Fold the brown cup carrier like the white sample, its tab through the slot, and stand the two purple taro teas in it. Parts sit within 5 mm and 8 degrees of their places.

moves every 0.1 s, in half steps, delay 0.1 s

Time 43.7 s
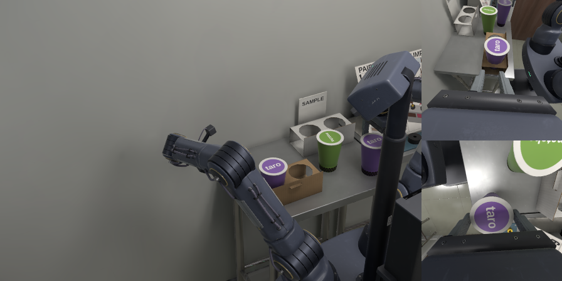C535 R620790638500600500460500592093e654705572 L501777599572562532541500409031e498711520

hold
hold
R502484498
R502470498
R500448500
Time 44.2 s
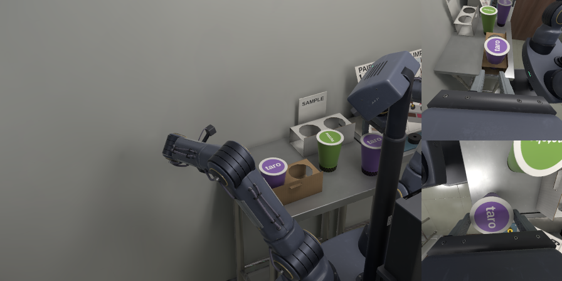C535 R620788637500600500460500592093e654705571 L501777599572562532541500409031e498711520

R500428500
R500408500
R498398498
R492392494
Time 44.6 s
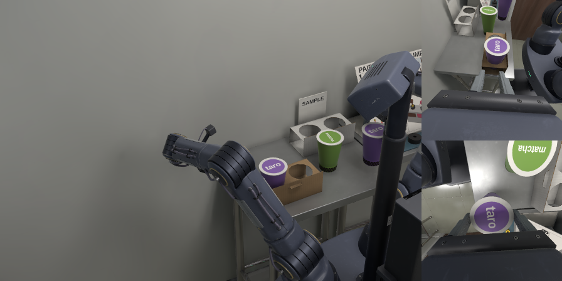C535 R620774638500600499460501592093e656705568 L501777599572562532541500409031e498711520

R479396491
R451414485
R425436478
R404464473
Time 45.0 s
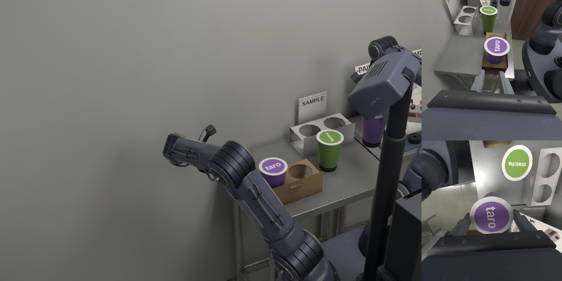C535 R613755636500600500460500592093e655705571 L501777599572562532541500409031e498711520

R398484470
R396494470
R396496468
R394496468
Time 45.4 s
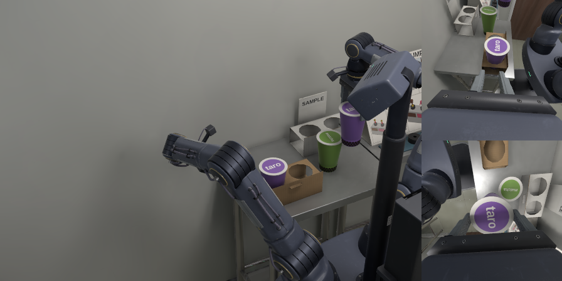C535 R593752630500600500460500592093e649705580 L501777599572562532541500409031e498711520

R394496468
R396496470
R398500470
R406514473500498502500
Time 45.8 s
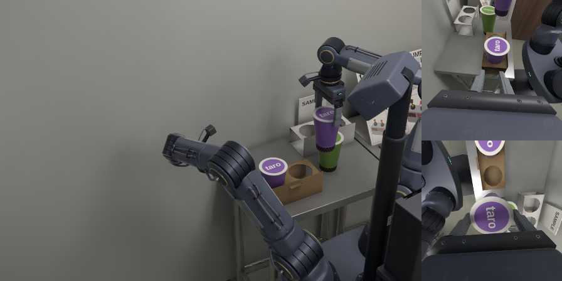C535 R571752624500600500460500592093e638705589 L501777599572562532541500409031e498711520

R416532475
R449548485
R477554491
R496544498
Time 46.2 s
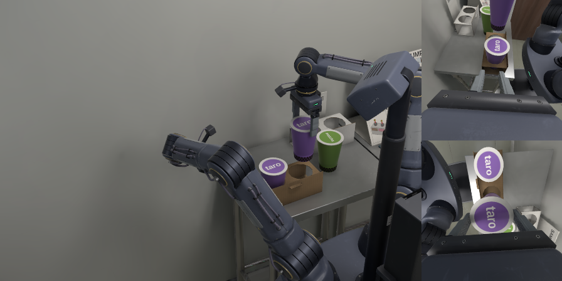C535 R556760620500600500459500591093e630706594 L500777599572562532541500409031e498711520

R502530500
R502514500
R504502498
hold
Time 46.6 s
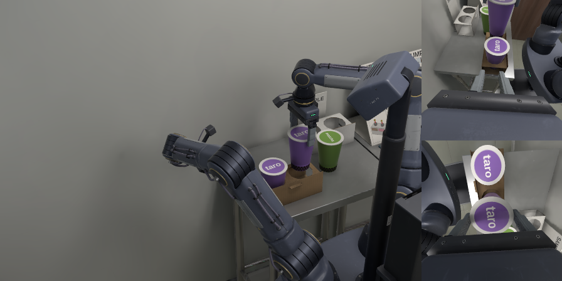C535 R556766620500600500459500591093e630706594 L501777599572562532541500409031e498711520

hold
hold
R500508498
R500522498
R500538498
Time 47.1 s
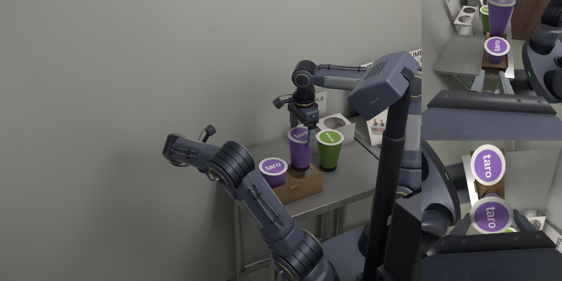C535 R556768620499600500459500591093e630706594 L501777599572562532541500409031e498711520

R502546498
R502552498
R502554498
R502554498
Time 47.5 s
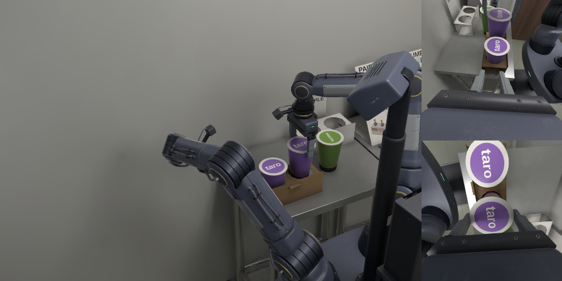C535 R555780620499600500459500591093e629707596 L501777599572562532541500409031e498711520

R502546500
R502532500
R502520500
R502512498
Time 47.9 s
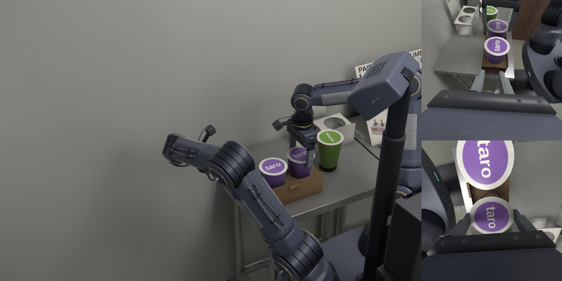C535 R555788620500600500459500591093e628708598 L501777599572562532541500409031e498711520

R502512498502500500517
R502508498
hold
hold
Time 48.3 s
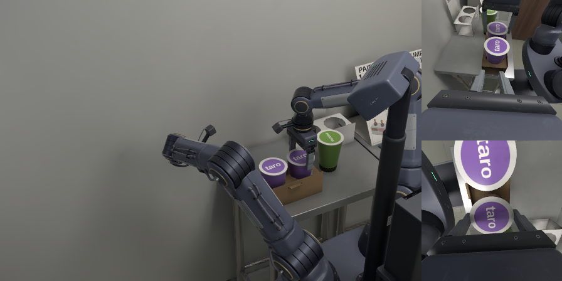C535 R555790620500600500459500591101e627708598 L501777599572562532541500409031e498711520

R502502500
hold
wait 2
R502484498 L502498498500500500540
R502468498 L502498498500500500540
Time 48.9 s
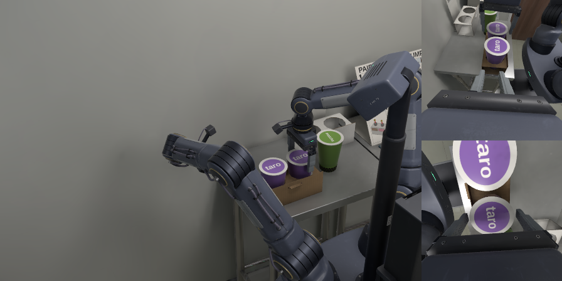C535 R555789620500600500459499591110e627708598 L501777599572562532541500409031e498711520

R504444500 L502498498500500500540
R510428499 L502500500500500500540
R530420496 L502498500500500500540
R552428495 L502498500500500500540
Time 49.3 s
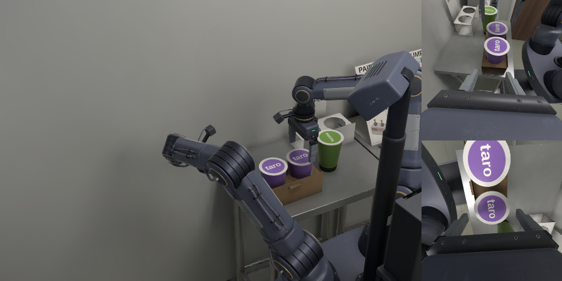C535 R558776620499600501459499591110e632706594 L500777599572562532541500409071e498711520

R566440496 L502498498500500500538
R566456496
R552470497
R536480496
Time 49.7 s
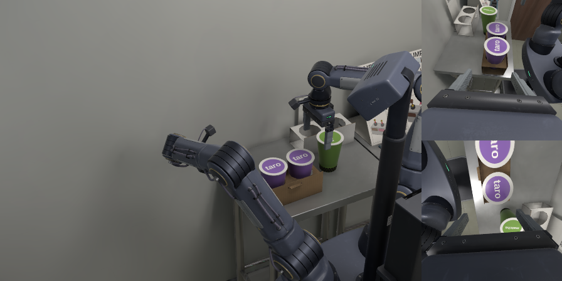C535 R570766619499600501459499591110e642705586 L501777599572562532541500409104e498711520

R518490499
R508494500
hold
hold
